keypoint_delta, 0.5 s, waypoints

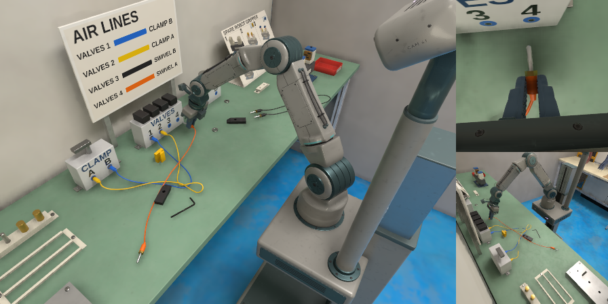R -159 763 1041, -28 94 20, 58 0 82, 12. Base. Camera 810, 0 66 75, 100 0 0

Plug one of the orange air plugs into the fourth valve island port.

R476502521509500511495500490 B500500500
